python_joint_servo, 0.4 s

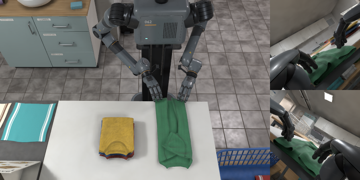R joints -32 35 -51 111 -109 -31 121, 292 -10 5, 56 26 -79, 76 21 61, 60, tips 17 9 123, 27 85 125, 6 85 124, -16 85 121. L joints -56 25 -31 127 11 8 -12, 295 132 1, 54 -27 -80, -76 25 -60, 60, tips 17 -9 124, 27 -85 125, 6 -85 125, -16 -85 121. Torso joints 768. Base. Camera 1210 -100 1284, -60 -3 -80, -1 100 -3
right.servo_j([-0.567, 0.607, -0.886, 1.936, -1.908, -0.538, 2.112])
right.gripper.move(0.060)
right.move_thumb(0.017, 0.009, 0.123)
right.move_index(0.027, 0.085, 0.125)
right.move_middle(0.006, 0.085, 0.124)
right.move_ring(-0.016, 0.085, 0.121)
left.servo_j([-0.977, 0.441, -0.534, 2.211, 0.197, 0.147, -0.201])
left.gripper.move(0.060)
left.move_thumb(0.017, -0.009, 0.124)
left.move_index(0.027, -0.085, 0.125)
left.move_middle(0.006, -0.085, 0.125)
left.move_ring(-0.016, -0.085, 0.121)
torso.move(0.768)
base.move(0.000, 0.000, 0.000)

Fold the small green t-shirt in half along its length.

right.servo_j([-0.474, 0.619, -0.936, 1.857, -2.015, -0.653, 2.264])
right.move_thumb(0.017, 0.008, 0.123)
left.servo_j([-0.922, 0.443, -0.557, 2.123, 0.213, 0.300, -0.209])
left.move_middle(0.006, -0.086, 0.124)
left.move_ring(-0.016, -0.086, 0.121)
